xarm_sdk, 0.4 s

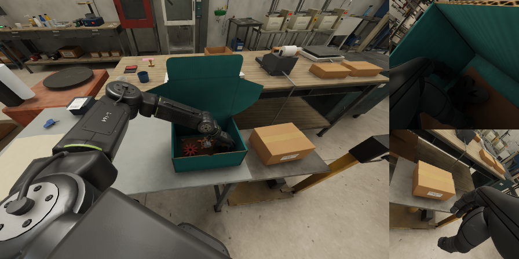R 383 -377 250, 0 0 -100, 100 0 0, 44, tips 13 11 104, 18 68 105, 3 68 105, -11 69 102, -23 70 91. L 507 58 36, 0 0 -100, -42 91 0, 69, tips 13 2 104, 20 -80 105, 5 -80 105, -8 -34 55, -18 -33 50. Base. Head 25 48. Camera 125 32 579, 61 28 -74, 42 -91 0
right.set_servo_cartesian([382.7, -377.2, 250.4, 180.0, -0.2, 90.3])
right.set_gripper_position(469)
right.move_thumb(12.6, 11.0, 104.2)
right.move_index(17.8, 67.8, 105.2)
right.move_middle(3.5, 68.2, 105.2)
right.move_ring(-10.7, 68.7, 102.4)
right.move_little(-23.0, 70.1, 91.5)
left.set_servo_cartesian([506.7, 58.4, 36.5, 179.8, 0.3, -155.0])
left.set_gripper_position(728)
left.move_thumb(12.7, 1.7, 104.5)
left.move_index(20.3, -80.1, 104.9)
left.move_middle(5.1, -79.9, 104.9)
left.move_ring(-8.4, -33.6, 55.4)
left.move_little(-18.2, -33.3, 49.5)
base.move(0.0, 0.0, 0.0)
head.move(25.0, 47.9)

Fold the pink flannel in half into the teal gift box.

right.set_servo_cartesian([393.0, -349.3, 248.3, 179.9, -0.2, 90.3])
right.set_gripper_position(474)
right.move_thumb(12.7, 10.5, 104.2)
right.move_index(17.7, 68.1, 105.2)
right.move_middle(3.5, 68.4, 105.1)
right.move_ring(-10.7, 69.0, 102.4)
right.move_little(-22.9, 69.9, 91.3)
left.set_servo_cartesian([506.2, 61.1, 79.2, 179.7, 0.2, -152.9])
left.set_gripper_position(729)
left.move_thumb(12.8, 2.3, 104.5)
left.move_middle(5.0, -79.3, 104.7)
left.move_ring(-8.7, -33.8, 55.1)
left.move_little(-17.8, -33.1, 48.9)
base.move(0.1, 0.1, 0.0)
head.move(24.8, 47.9)
